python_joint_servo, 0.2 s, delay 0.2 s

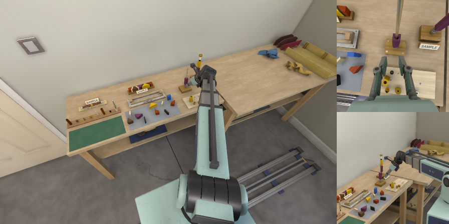R joints 32 85 77 80 25 -60 132, 700 -309 108, 57 8 -82, 14 -99 0, 30. Torso joints 656. Camera 23 141 838, 56 -23 -80, -39 -92 0
arm.servo_j([0.560, 1.487, 0.077, 0.080, 0.440, -1.039, 2.299])
arm.gripper.move(0.030)
torso.move(0.656)

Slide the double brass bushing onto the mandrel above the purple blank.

arm.servo_j([0.670, 1.457, 0.059, 0.061, 0.563, -1.244, 1.869])
